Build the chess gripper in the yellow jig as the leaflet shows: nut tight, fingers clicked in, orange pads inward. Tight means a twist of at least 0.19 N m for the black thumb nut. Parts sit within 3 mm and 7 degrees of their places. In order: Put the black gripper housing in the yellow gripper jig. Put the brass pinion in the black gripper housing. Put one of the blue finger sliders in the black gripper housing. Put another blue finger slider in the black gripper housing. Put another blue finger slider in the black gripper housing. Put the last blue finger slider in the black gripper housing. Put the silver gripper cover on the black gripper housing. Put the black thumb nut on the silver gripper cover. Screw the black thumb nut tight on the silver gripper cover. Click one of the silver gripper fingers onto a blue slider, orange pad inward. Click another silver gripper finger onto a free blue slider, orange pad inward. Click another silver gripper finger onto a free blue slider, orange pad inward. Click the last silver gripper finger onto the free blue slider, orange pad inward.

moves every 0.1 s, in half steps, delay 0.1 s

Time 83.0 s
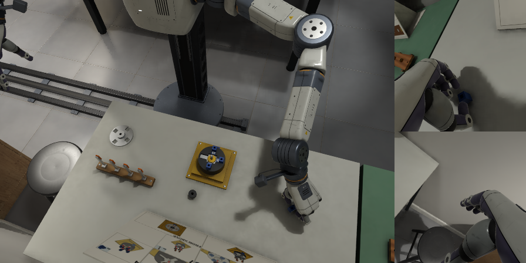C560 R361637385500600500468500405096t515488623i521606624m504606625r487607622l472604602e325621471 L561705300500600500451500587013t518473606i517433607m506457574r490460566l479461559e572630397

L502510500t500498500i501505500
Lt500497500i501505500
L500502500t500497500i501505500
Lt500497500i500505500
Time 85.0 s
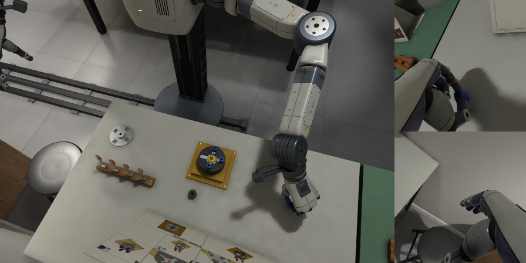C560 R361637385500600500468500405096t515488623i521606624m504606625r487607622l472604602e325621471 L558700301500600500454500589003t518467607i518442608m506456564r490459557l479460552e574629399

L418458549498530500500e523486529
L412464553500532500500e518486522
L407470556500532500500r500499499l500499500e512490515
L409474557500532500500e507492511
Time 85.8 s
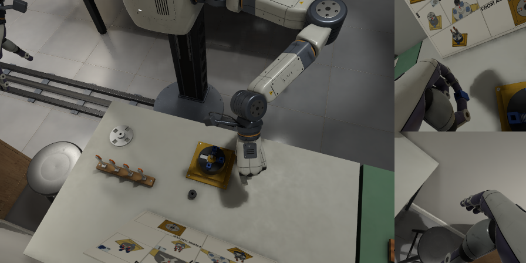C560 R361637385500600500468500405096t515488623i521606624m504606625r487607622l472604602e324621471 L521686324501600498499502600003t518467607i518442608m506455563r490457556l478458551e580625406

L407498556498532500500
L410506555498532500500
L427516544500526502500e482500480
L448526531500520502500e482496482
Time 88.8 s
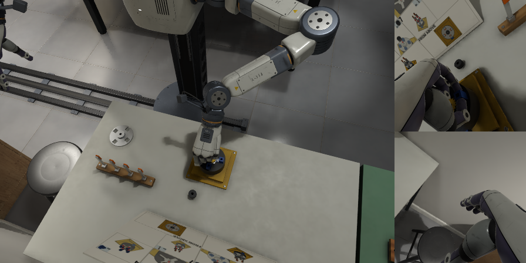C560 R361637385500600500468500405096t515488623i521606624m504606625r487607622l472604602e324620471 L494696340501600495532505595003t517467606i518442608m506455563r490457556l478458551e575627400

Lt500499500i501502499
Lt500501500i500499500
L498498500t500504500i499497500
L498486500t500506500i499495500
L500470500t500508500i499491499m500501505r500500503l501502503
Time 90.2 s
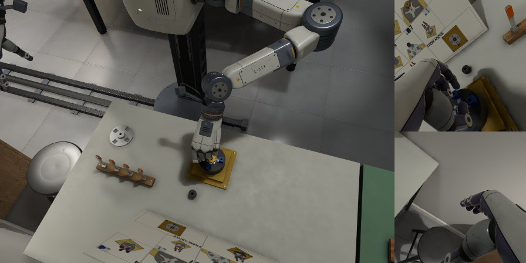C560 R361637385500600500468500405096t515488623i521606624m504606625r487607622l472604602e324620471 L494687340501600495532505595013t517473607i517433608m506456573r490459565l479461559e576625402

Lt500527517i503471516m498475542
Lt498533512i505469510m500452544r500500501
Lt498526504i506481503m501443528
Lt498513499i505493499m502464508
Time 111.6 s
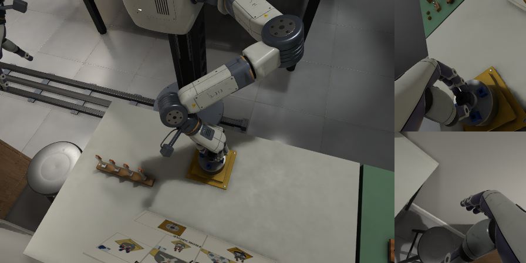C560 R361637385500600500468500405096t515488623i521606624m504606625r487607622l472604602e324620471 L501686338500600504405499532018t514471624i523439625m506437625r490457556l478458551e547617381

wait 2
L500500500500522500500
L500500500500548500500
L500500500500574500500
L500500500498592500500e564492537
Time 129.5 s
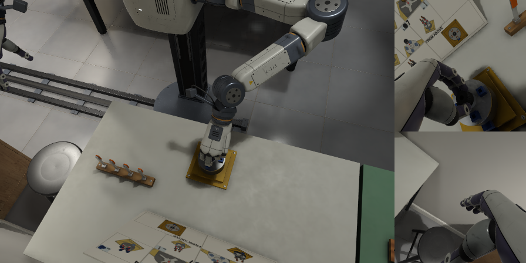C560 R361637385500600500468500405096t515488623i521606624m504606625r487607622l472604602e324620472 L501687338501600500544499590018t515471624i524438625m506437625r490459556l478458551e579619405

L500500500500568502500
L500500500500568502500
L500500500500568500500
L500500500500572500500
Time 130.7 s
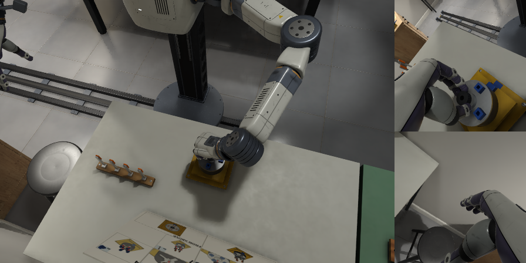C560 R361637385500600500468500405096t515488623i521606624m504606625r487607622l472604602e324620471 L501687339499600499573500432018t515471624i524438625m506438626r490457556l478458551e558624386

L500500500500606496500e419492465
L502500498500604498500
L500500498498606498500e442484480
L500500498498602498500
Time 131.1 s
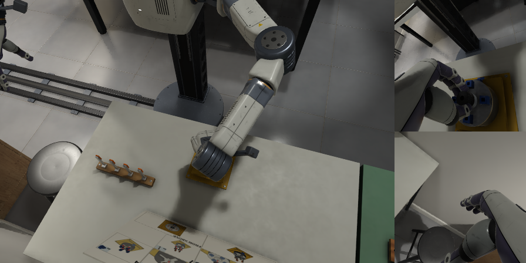C560 R361637385500600500468500405096t515488623i521606624m504606625r487607622l472604602e324620471 L501687338499600500504500400018t515471624i524439625m506438625r490457556l478458551e542623378

L500500498498570496500
L500500498498530496500
hold
Lt499487497i499505499m500506498
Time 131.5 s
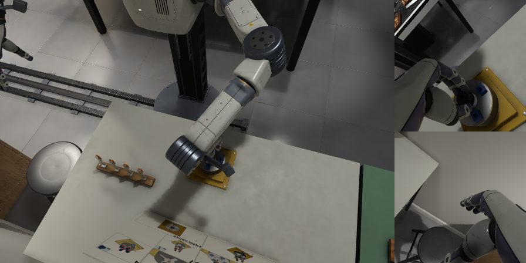C560 R361637385500600500468500405096t515488623i521606624m504606625r487607622l472604602e324620471 L501687338499600501455500411018t516471624i524438625m506438625r490457556l478458551e536621376

Lt499490497i499504499m500505498
hold
L500500500500498500500t500494499i500503499m500503499
L500500500500496500500t500499500i500501500m500501500
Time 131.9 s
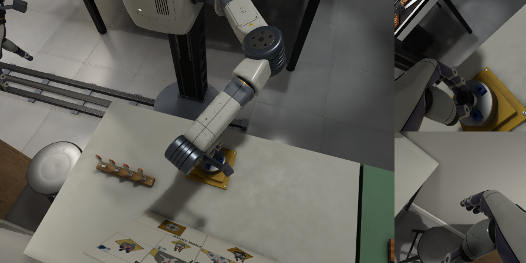C560 R361637385500600500468500405096t515488623i521606624m504606625r487607622l472604602e324620471 L501687338500600500455500411019t515471624i524438626m506437625r490457556l478458551e536621376

L500500500500488500500t500502500i500498500m500499500
L500500500500474500500t500503500i500496500m500496500
L502500500500454500500t500503500i500496500
L502500500500424500500e527504509
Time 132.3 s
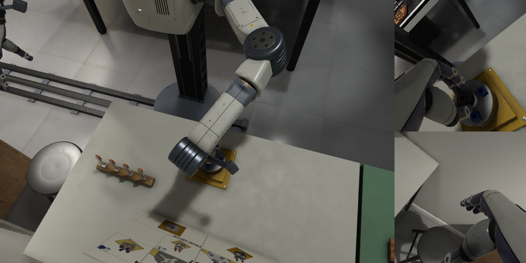C560 R361637385500600500468500405096t515488623i521606624m504606625r487607622l472604602e324620471 L501687338500600500464500407023t515474625i524436626m506436626r490457556l478458551e537622377

L502502500500400502500t500501500i500498500m500498500r500502504l500502504
L500500500498390502500t500499500l500501503
L502500502500388500500r500502507l501502506e581506535
L500498502500388500500r500500504l500500503
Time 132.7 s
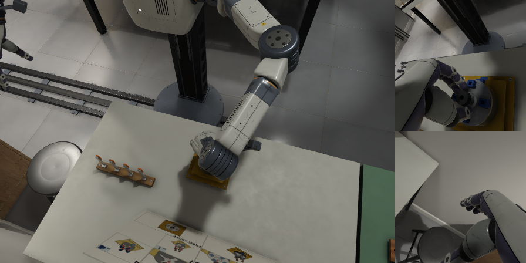C560 R361637385500600500468500405096t515488623i521606624m504606625r487607622l472604602e324620471 L501687338500600499539499408028t515475625i524433626m506432626r490459559l478459554e546624380

L500498502500388502500r500500502l500500503e591492554
L500500502500388502500r500500502l500500502
L498498500498390502500
L498498500498392502500r500500502e575494567
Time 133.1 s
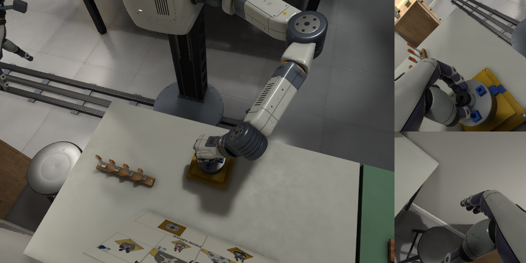C560 R361637385500600500468500405096t515488623i521606624m504606625r487607622l472604602e324621471 L501687338501600501594499467027t515474625i524432626m506432626r490459563l478460558e564623391

L500498502498398502500r500500502l501500501
L500500502498412502500
L498500500498422502500r500501501l500501501e530490535
L498500500498428500500l500501501
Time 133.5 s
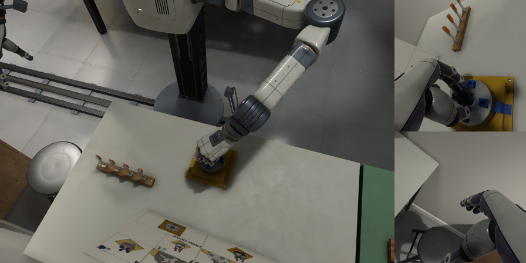C560 R361637385500600500468500405096t515488623i521606624m504606625r487607622l472604602e324620471 L501687339501600500593499537027t515474625i524432626m506432626r490459566l479460559e577622403

L498500502500430500500
L498500502500432502500e507510509
L498500500500430502500e504520502
L500500498500426500500
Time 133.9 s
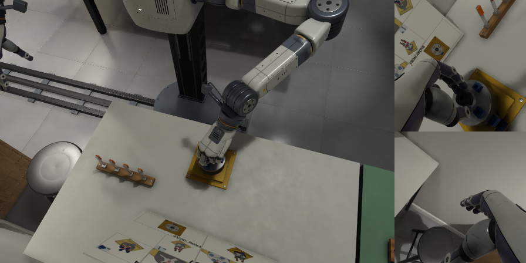C560 R361637385500600500468500405096t515488623i521606624m504606625r487607622l472604602e324620472 L501687339500600500563499578027t515474625i524432626m506432626r490460566l479461560e580621406

L500498496498420500500
L498498498498414500500
L498500498500402500500
L498502498500394498500e435486435
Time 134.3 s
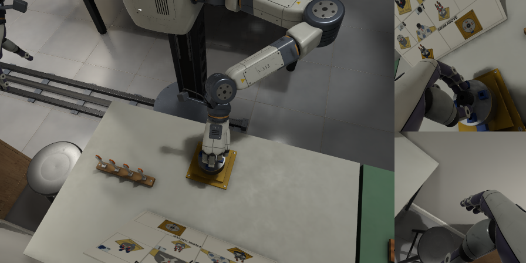C560 R361637385500600500468500405096t515488623i521606624m504606625r487607622l472604602e324620471 L501687338499600500506500600027t515474625i524432626m506432626r490460566l479461560e577622402

L500502498500390498500
L500500498502390498500
L500500500502388498500e412496440
L500502500502388498500
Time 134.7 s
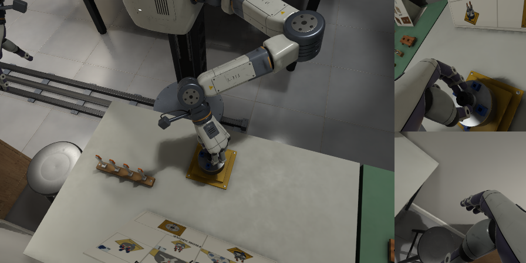C560 R361637385500600500468500405096t515488623i521606624m504606625r487607622l472604602e324620471 L501687338499600500432499573027t515474625i524432626m506432626r490460566l479461560e562621389

L500502500502388498500e416494457
L500502502504388498500e419466467
L500500502502388498500e422452475
L500498500502402498500e439462485
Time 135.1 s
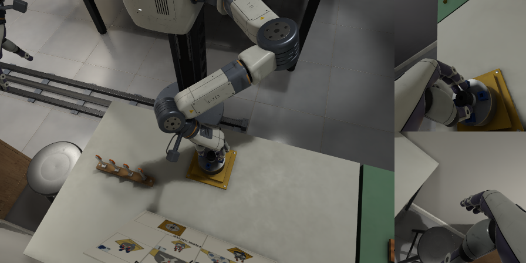C560 R361637385500600500468500405096t515488623i521606624m504606625r487607622l472604602e324620471 L501687338499600500400499509027t515474625i524432626m506432626r490460566l479461560e545618380

L500496500502444500500
hold
hold
hold
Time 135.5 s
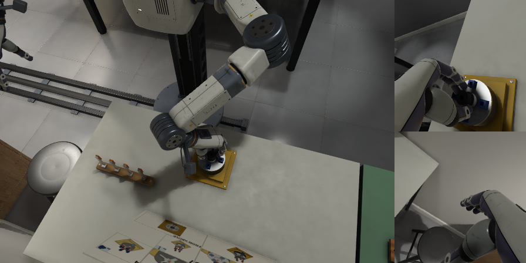C560 R361637385500600500468500405096t515488623i521606624m504606625r487607622l472604602e324620471 L501687338500600500406500465027t515474625i524432626m506432626r490460566l479461560e537614377

L500500500500502500500t500494500i500506500m500506500
L500500500500504500500
L500500500500504500500t500494500i499506500m500506500
L500500500500504500500t500497499i499502499m500502499
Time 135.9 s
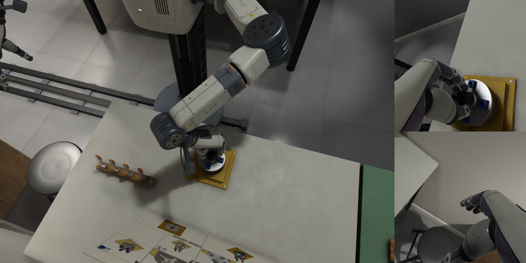C560 R361637385500600500468500405096t515488623i521606624m504606625r487607622l472604602e324620471 L501687338500600500406500466021t515472625i524437626m506436626r490460566l479461560e537613378

L500500500500504500500t500492498i499504499m500504498l500500499
L500502500500506500500t501486496i499506498m500506497r500500497l501500497
L500500500500510500500t501483495i499507498m500508497
L500500500500520500500i499507498r500500497l501499497
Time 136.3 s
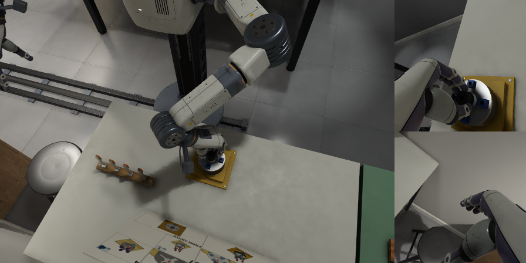C560 R361637385500600500468500405096t515488623i521606624m504606625r487607622l472604602e324620471 L501687338500600500405500470019t516471625i524438626m507436626r490460564l479461558e537613378

L500500500500552500500r500500497l501500497e515484508
L500500498500584500500i499508498r500500497l501500498
L500500500500600500500m499508497r500500497l500500498
L500500500500602500500e559482529
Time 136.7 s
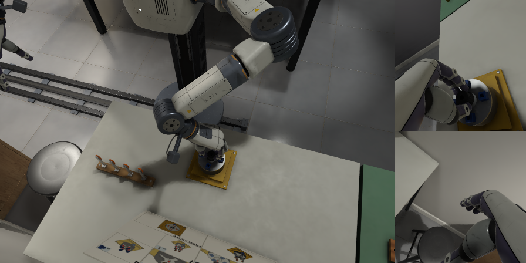C560 R361637385500600500468500405096t515488623i521606624m504606625r487607622l472604602e324620471 L501687338500600500401500516018t516470625i524438626m507437626r490460561l480461555e541611379

L500500500500604500500r500499497l500500498e569496534
L500500500500604500500
L500500500500602502500t500484495l500499498e589526550
L500500500500604502500e592538558
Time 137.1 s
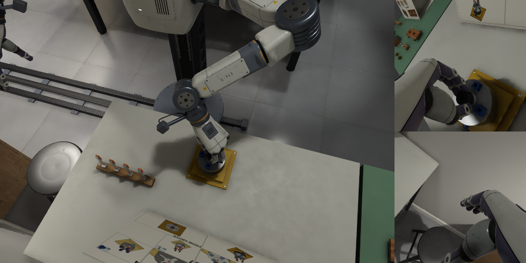C560 R361637385500600500468500405096t515488623i521606624m504606625r487607622l472604602e324620471 L501687338500600501441500581018t516470625i524438626m506437625r491460558l479461553e556610387

L500500500500602500500r499499499
L500500500498602500500
L500500500500594502500r499499499l500499499
L500500500500584502500
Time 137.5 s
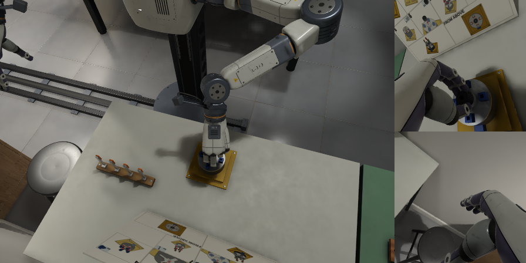C560 R361637385500600500468500405096t515488623i521606624m504606625r487607622l472604602e324620471 L501687338501600500512500599018t516470624i524438626m506437625r490459557l479460552e573617399

L500500500500578502500
L500500502500572502500t499485495r500498499l500499500e514500518
L500500500500568500500
L500500500500568500500
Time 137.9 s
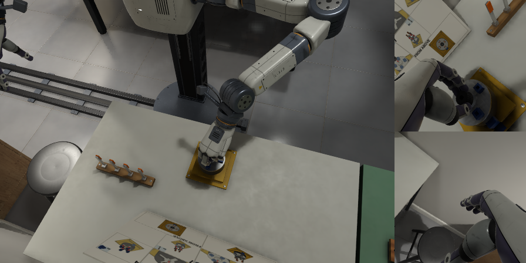C560 R362637385500600500468500405096t515488623i521606624m504606625r487607622l472604602e324620471 L501687339500600500564500577018t515470624i524438626m506437626r490457556l478458551e580619406

L500500500500570500500
L500500500500570500500
L500500500500574500500
L500500500500584500500
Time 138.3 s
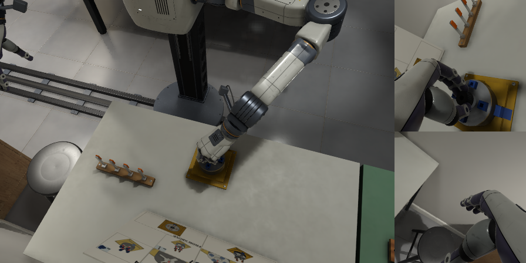C560 R361637385500600500468500405096t515488623i521606624m504606625r487607622l472604602e324620471 L501687338501600500593499536018t515471624i524438626m506437625r490457556l478458551e578620404

L500500500502592500500
L500500500502598500500
L500500500500604500500e428506438
L500500500500606500500
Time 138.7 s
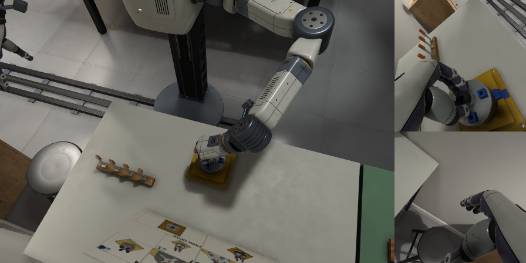C560 R361637385500600500468500405096t515488623i521606624m504606625r487607622l472604602e324620471 L501687338500600500595500468018t515471624i524438626m506437625r490457556l478458551e569623394

L500500500500606498500e414498444
L500500500500604498500
L500500500500606496500e414494458
L500500500500606496500
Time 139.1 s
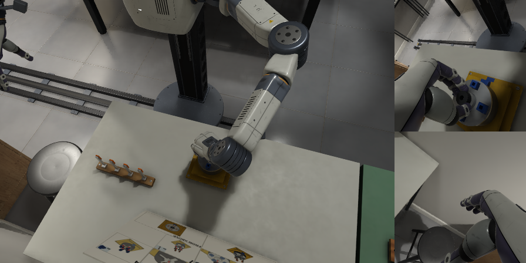C560 R361637385500600500468500405096t515488623i521606624m504606625r487607622l472604602e324620471 L501687338498600500545500411018t515471624i524438626m506437625r490457556l478458551e552623383

L500500500500606496500
L500500500500606496500e446488482
L500500500498594498500
L500500500498558498500
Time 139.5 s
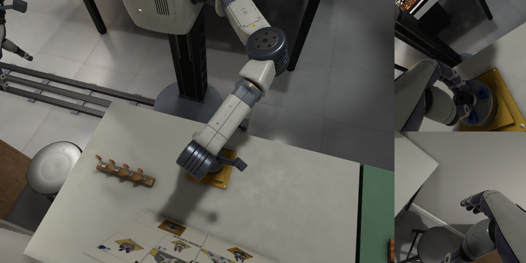C560 R361636385500600500468500405096t515488623i521606624m504606625r487607622l472604602e324620471 L501687338499600500470500404018t515471624i524438626m506437625r490457556l478458551e538622377

hold
hold
Lt499485496m500506498
L500500500500498498500t499493499i499503499m500503499
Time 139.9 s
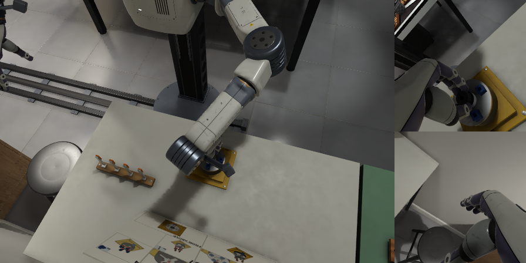C560 R361637385500600500468500405096t515488623i521606624m504606625r487607622l472604602e324620471 L501687338499600500455500411018t515471624i524438626m506437625r490457556l478458551e537621376

L500500500500492498500t500501500i500499500m500499500
L500500502500478500500t500502500i500498500m500498500
L502500502500462500500t500504500i500496500m500496500
L502500500500434500500e523504509
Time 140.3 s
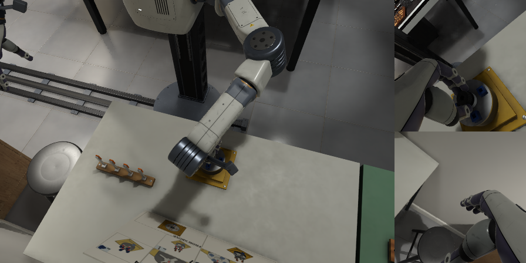C560 R361637385500600500468500405096t515488623i521606624m504606625r487607622l472604602e324620471 L501687338500600500466500406023t515474625i524437626m506436626r490457556l478458551e537622377

L502500500500410500500
L500500500500398500500t500499500i500497500m500499500r500501502l500501501
L502500500500398500500r500502506l501502505e565500527
L502498500500396500500r500501504l500501503
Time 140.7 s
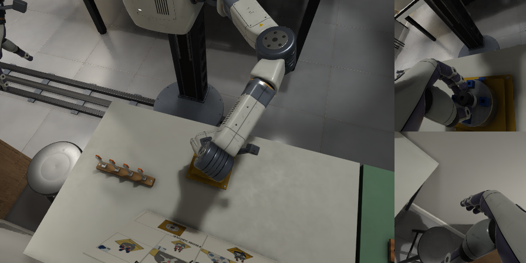C560 R361637385500600500468500405096t515488623i521606624m504606625r487607622l472604602e324620471 L501687338500600500521500402027t515475625i524433626m506433626r490457556l478458551e544624379

L500498502500394500500r500503504l501501505
L500498502498394502500r500502504l500500503e590494556
L500498500498398502500i500501500l500500502
L500498502500398502500l500500502
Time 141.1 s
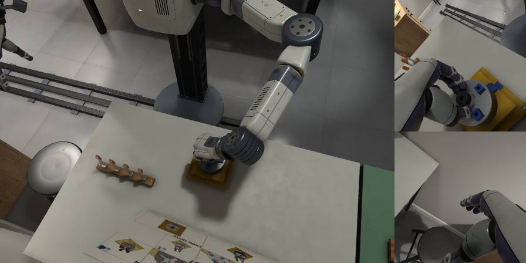C560 R361636385500600500468500405096t515488623i521606624m504606625r487607622l472604602e324621471 L501687338501600500588499453027t515474625i524432626m506433626r490461563l478460557e561623388

L500500502498398502500r500500502
L500498500498406502500e556490556
L498498500498416502500r500499501
L498500500498422500500r500499501l501501501
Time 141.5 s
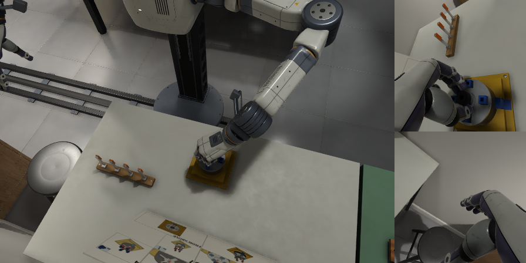C560 R361636385500600500468500405096t515488623i521606624m504606625r487607622l472604602e324620471 L501687338501600500597499523027t515474625i524433626m506433626r490461565l478460559e575622401

L498500500500428500500
L498498500500432502500
L498500502500434500500e511508511
L500500500500430500500e502520500
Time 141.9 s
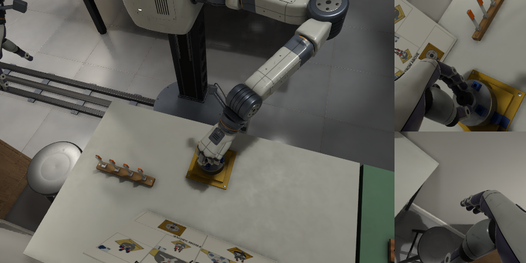C560 R361637385500600500468500405096t515488623i521606624m504606625r487607622l472604602e324620471 L501687339500600500572499569027t515474625i524433626m506433626r490460566l479461560e580620406

L500500498498426500500
L498500498498420500500
L498498498500410500500
L500500496500404500500
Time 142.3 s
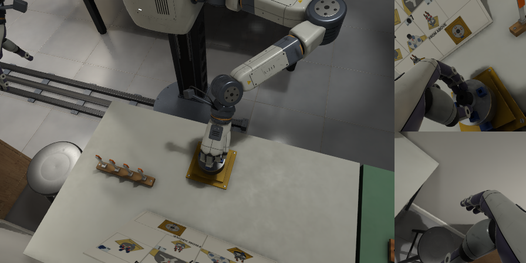C560 R361637385500600500468500405096t515488623i521606624m504606625r487607622l472604602e324620471 L501687339500600500523500597027t515474625i524433626m506433626r490460566l479461560e578622404

L500500496500398500500e436484439
L500502498500396498500
L500500498500396498500
L500500500502396498500e418496443
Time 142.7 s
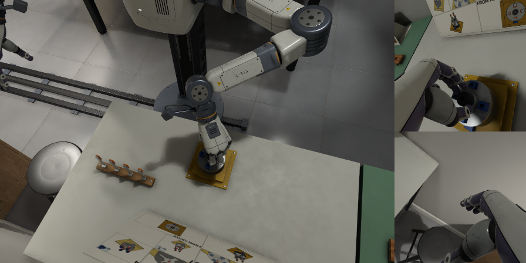C560 R361637385500600500468500405096t515488623i521606624m504606625r487607622l472604602e324620471 L501687338499600500459500591027t515474625i524433626m506433626r490460566l479461560e567620392

L500500500502396498500
L500502500502396498500e422504457
L500504502504396498500e423482465
L500502502504396498500e422454473
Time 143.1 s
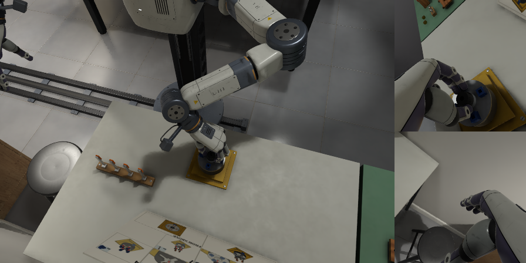C560 R361637385500600500468500405096t515488623i521606624m504606625r487607622l472604602e324620471 L501687338499600499404499528027t515474625i524433626m506433626r490460566l479461560e550621382

L500498500502396498500e434464481
L500496500500410500500e449476486
L500498500500452500500
L502498500500486500500
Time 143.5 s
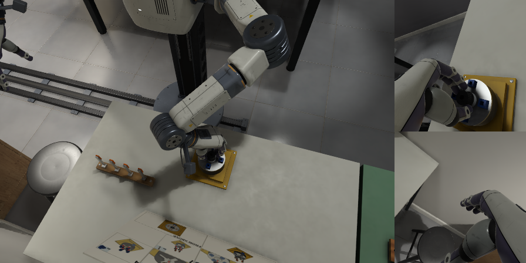C560 R361637385500600500468500405096t515488623i521606624m504606625r487607622l472604602e324620471 L501687338500600500408500461027t515474625i524433626m506433626r490460566l479461560e537614377

hold
L500500500
Lt500494500i500506500m501506500
L500500500500504500500
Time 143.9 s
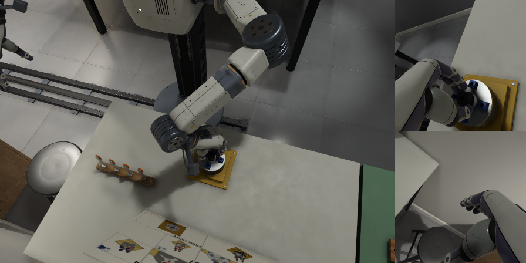C560 R361637385500600500468500405096t515488623i521606624m504606625r487607622l472604602e324620471 L501687338500600500409500459026t515474625i524433626m506433626r490460566l479461560e536614377

L500500500t500494500i499507500m500506500
L500500500500504500500t500498499i499503499m500502499
L500500500500504500500t500487496i499506498m499506497r500500499l500500499
L500500500500504500500t502476492i498511496m499511495r500500497l500500497
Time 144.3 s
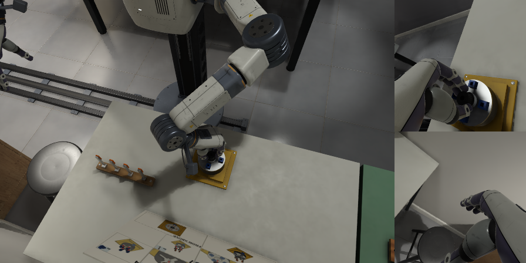C560 R361637385500600500468500405096t515488623i521606624m504606625r487607622l472604602e324620471 L501687338500600500408500461020t516472625i524438626m506436626r490460566l479461560e536613377

L500500500500506500500t503466486i498516494m499515493l501500497
L500500500500512500500t503468487r500500497
L500500500500528500500t502470488r500500497l501499498
L500500500500562500500t501478492i497511496m500511495l501500498e519480510
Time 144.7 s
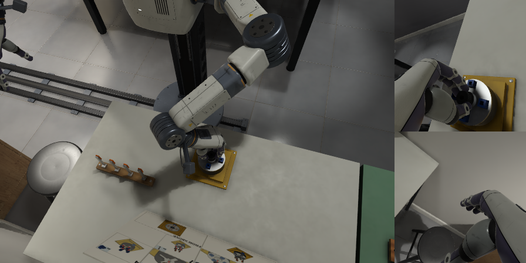C560 R361637385500600500468500405096t515488623i521606624m504606625r487607622l472604602e324620471 L501687338500600500405500469016t516469624i525439625m506437625r490460563l479461557e537613378

L500500500500590500500r500500497l500500498
L500498502500602500500t501476491i497512496m500512495r500500497l500500498
L500500502500604500500t502473489i497513495m500513494l500500498e561482529
L500500502500602500500t502470488i497515495m500514494r500499497l500499498e571494534
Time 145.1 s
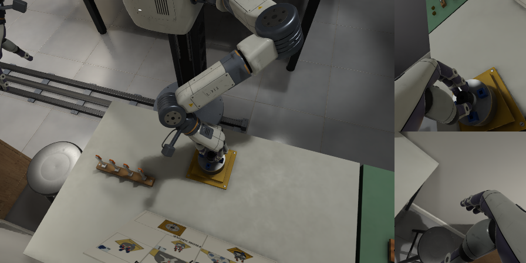C560 R361637385500600500468500405096t515488623i521606624m504606625r487607622l472604602e324620471 L501687338500600500406500534017t516470624i525439625m506437625r490460559l479460554e544609381

L500500502500602500500t502469487i497516494m500515493l500499498e586514542
L500500502500604500500e595532551
L500500502500602500500r500499499l500499499
L500500502500604502500
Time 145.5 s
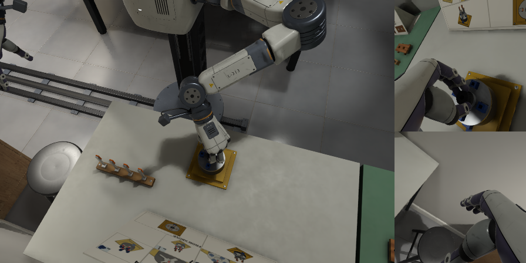C560 R361637385500600500468500405096t515488623i521606624m504606625r487607622l472604602e324620471 L501687338501600500457500590017t516469624i525439626m506437625r490459557l478459552e560612389

L500500502500600502500
L502500502500592502500r499498499
L502500502500588502500
L502500500500578502500
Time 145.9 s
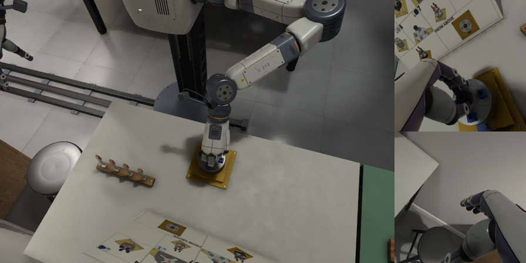C560 R361637385500600500468500405096t515488623i521606624m504606625r487607622l472604602e324620471 L501687339501600500527500596016t515469624i525439625m506437625r490458556l478459551e576617402

L502500500502570502500
L500500500502566500500
L500500500500566500500
L502500500500566502500
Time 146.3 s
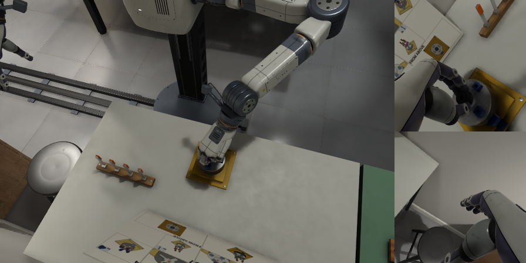C560 R361637385500600500468500405096t515488623i521606624m504606625r487607622l472604602e324620471 L501687339501600500572499569016t515469624i525439625m506437625r490457556l478458551e580619406

L502500500500568502500
L500500500500572500500
L500500500500578500500
L500500498500586500500t504469487e459504455
